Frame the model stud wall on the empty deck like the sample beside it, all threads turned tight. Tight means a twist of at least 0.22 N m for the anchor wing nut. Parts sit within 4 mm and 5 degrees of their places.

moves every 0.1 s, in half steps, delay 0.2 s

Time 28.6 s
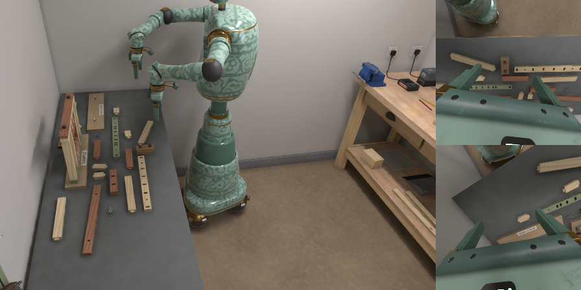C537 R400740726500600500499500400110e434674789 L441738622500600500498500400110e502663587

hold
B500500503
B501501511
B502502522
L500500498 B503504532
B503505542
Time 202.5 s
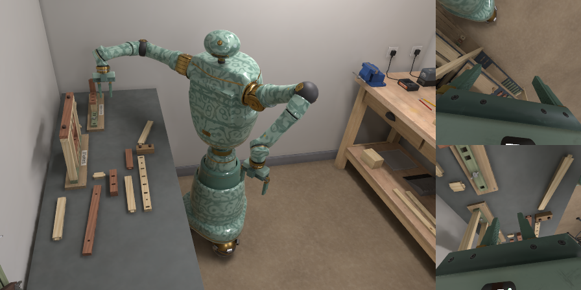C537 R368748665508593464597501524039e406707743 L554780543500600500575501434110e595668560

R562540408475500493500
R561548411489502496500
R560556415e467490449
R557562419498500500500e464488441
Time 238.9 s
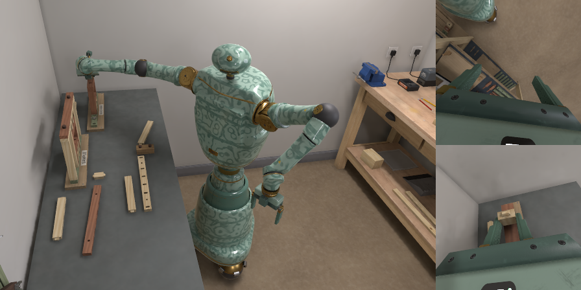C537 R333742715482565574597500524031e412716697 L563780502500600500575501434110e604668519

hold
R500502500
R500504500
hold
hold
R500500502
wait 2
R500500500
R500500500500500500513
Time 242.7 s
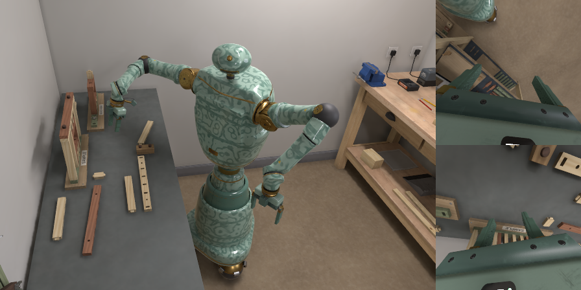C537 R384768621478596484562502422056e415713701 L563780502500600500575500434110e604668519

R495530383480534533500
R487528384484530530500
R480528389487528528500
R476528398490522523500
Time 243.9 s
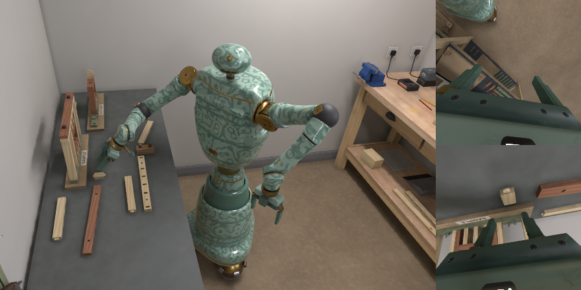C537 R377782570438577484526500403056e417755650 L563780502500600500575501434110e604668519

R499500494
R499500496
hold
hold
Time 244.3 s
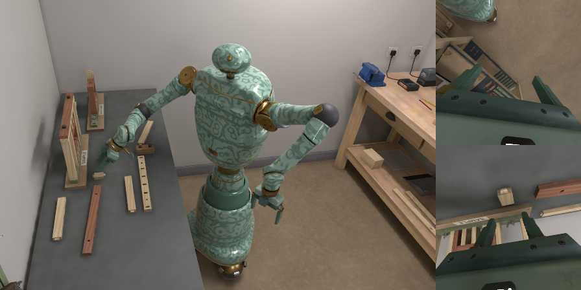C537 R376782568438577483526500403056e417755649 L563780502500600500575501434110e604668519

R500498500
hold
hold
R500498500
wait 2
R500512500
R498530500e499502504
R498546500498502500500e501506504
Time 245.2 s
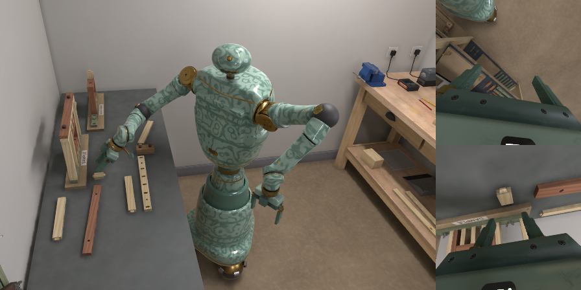C537 R376782568438576483526500403056e417755648 L563780502500600500575501434110e604668519

R498550500
R500544498
R500532500
R502520502
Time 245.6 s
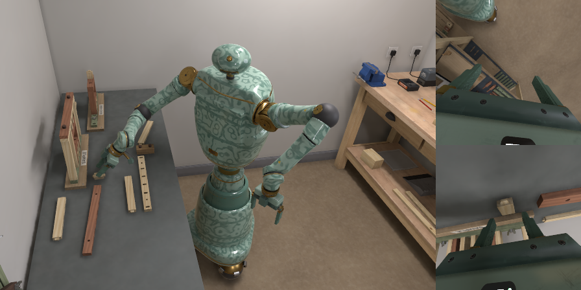C537 R376791568438576484525500403056e418756649 L563780502500600500575501434110e604668519

R502510500
hold
R500500500
R500498502500500500460
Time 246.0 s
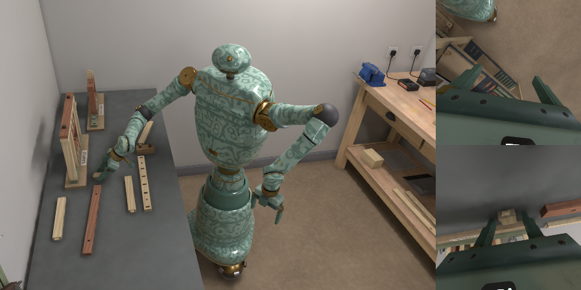C537 R376796567438576483525499403056e419758649 L563780502500600500575501434110e604668519

R500498502500500500460
R500498500500500500460
R500500500500500500469
hold
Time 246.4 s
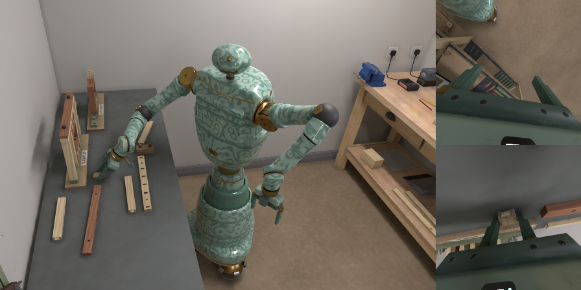C537 R376796567438576483525500403031e419758649 L563780502500600500575501434110e604668519

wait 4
R500492500
R500482502
R496470513
R491462529
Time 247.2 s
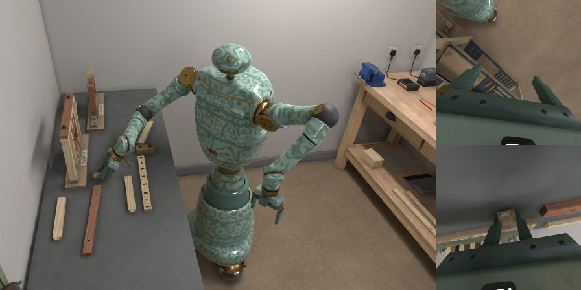C537 R376795567438576483525499403031e419757649 L563780502500600500575501434110e604668519

R482454554
R476448577e477468571
R469448594500502498500e474458587
R465448601e478450596
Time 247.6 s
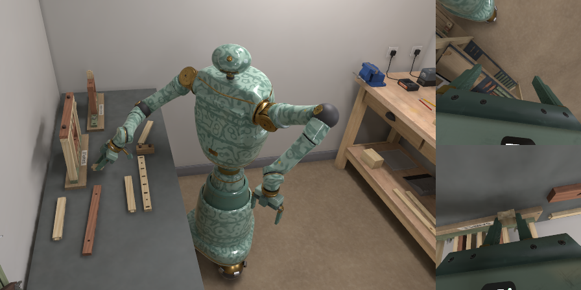C537 R373787576438576483525499403031e416755655 L563780502500600500575501434110e604668519

R465448603
R467448604500498498500
R469452604504486487500
R471456602511472474500
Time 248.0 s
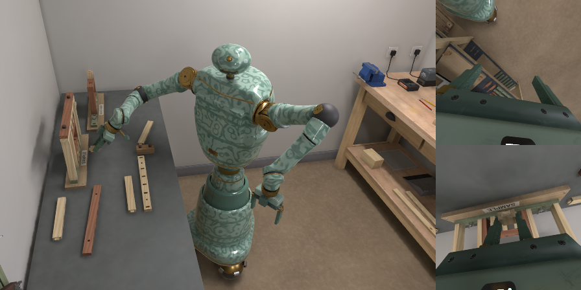C537 R366776597438577483525499403031e412745675 L563780502500600500575501434110e604668519

R476458597515464464500
R479460592517460462500
R483462584521460463500
R485466581525458464500
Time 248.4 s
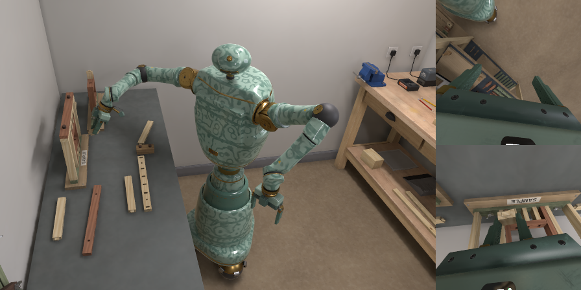C537 R360767619458589479545500411031e412723695 L563780502500600500575501434110e604668519

R486468577527458464500
R486470577530458467500
R486472577534458472500
R486472577535456474500
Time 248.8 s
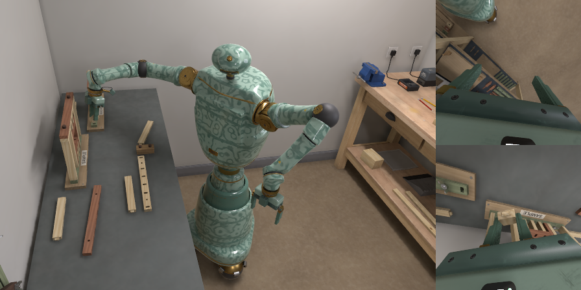C537 R357759636489599487570499429031e412717697 L563780502500600500575501434110e604668519

R484472576539456477500
R480470576540458481500e481470462
R478470575541460485500e485458473
R480468576541460487500e491454484
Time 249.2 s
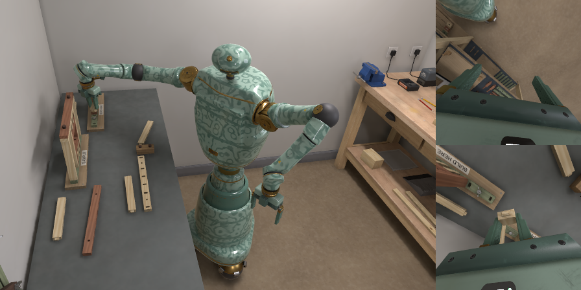C537 R354753652508599512589499455031e407718687 L563780502500600500575501434110e604668519

R478466577541458489500e497458493
R473464582542458493500
R470460588543458498500
R467458594545458500500e511492526
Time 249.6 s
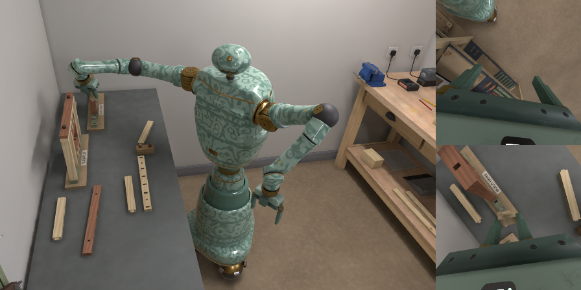C537 R349746669508590543599499484031e405709684 L563780502500600500575501434110e604668519

R464456597542460502500
R462458597538464505500
R466468585528474505500
R473480568515484505500
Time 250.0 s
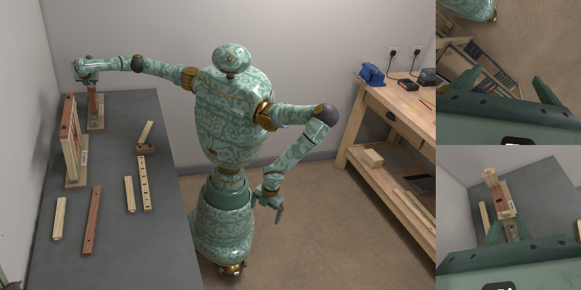C537 R342738689491573568599499514031e407707689 L563780502500600500575501434110e604668519

R484494544
R492506521
R497510506
R500508502
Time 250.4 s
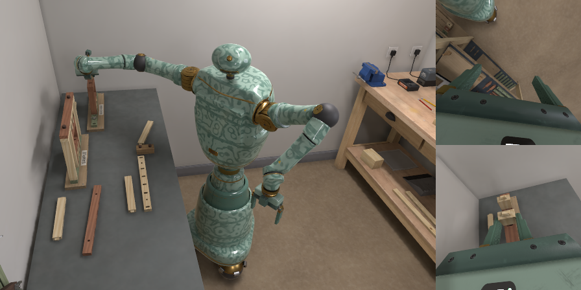C537 R337735702483565574597499523031e410708695 L563780502500600500575501434110e604668519

R502506500
R502506500
R500504500
R500502500
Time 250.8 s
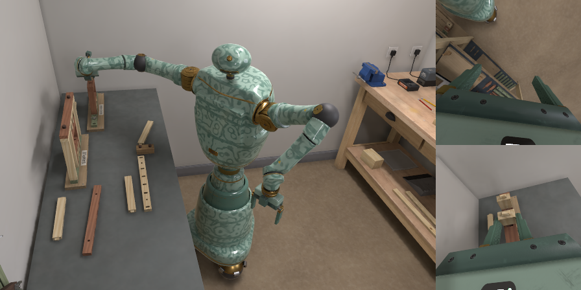C537 R337737702483565574597499523031e411708695 L563780502500600500575501434110e604668519

hold
hold
R498502498502498500500
R496504497502498502500
R498506498500498502500
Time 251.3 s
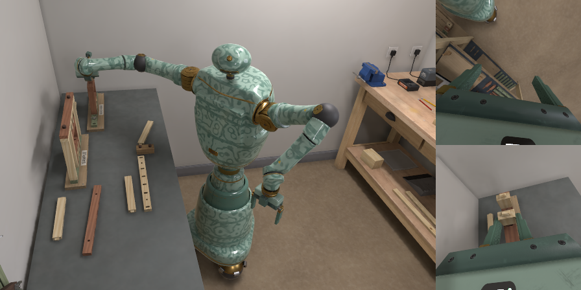C537 R337737702483565574597500523031e411708695 L563780502500600500575501434110e604668519

R500506498
R500508500
R500512500
R500514500
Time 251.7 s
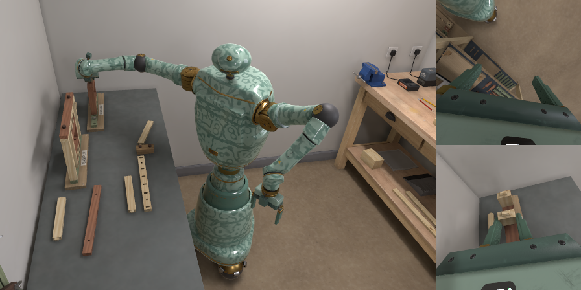C537 R337739702481565574597500525031e411708696 L563780502500600500575501434110e604668519

R500512500
R502506500
R502504500
hold
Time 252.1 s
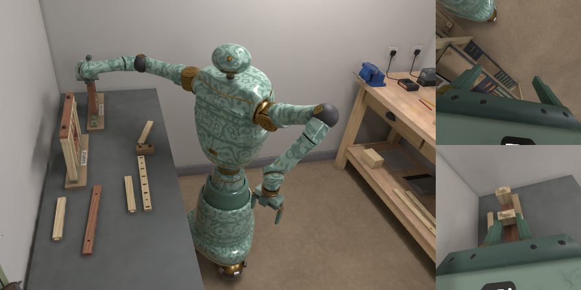C537 R336741702481565574597500525031e411709696 L563780502500600500575501434110e604668519

hold
R500500500500500500500
hold
R500500502
hold
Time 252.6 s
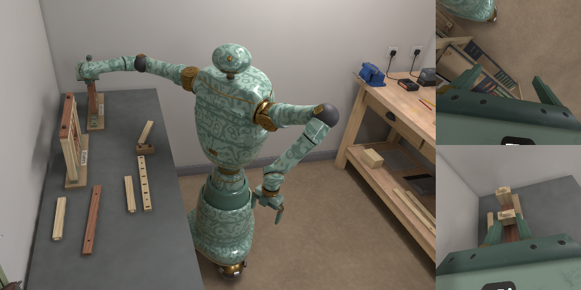C537 R337741701481564574597501525031e411709696 L563780502500600500575501434110e604668519

R500500500500500500513
hold
hold
hold
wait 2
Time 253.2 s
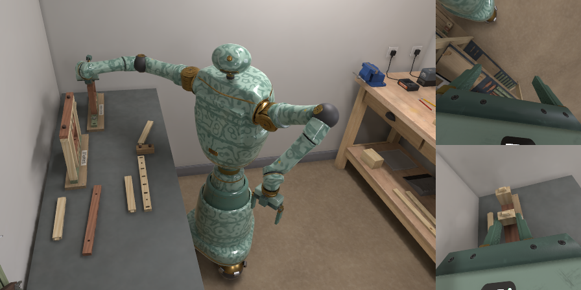C537 R336741702481564574597500525031e411709696 L563780502500600500575501434110e604668519

hold
R502496502
R502490502
R500474500
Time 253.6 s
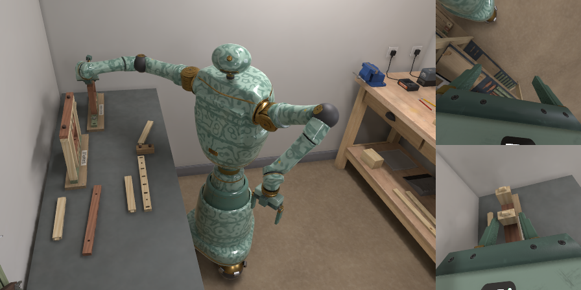C537 R336741701481564574597500525044e411709696 L563780502500600500575501434110e604668519

R500458502498500500512
R499438506
R498418510
R498404512
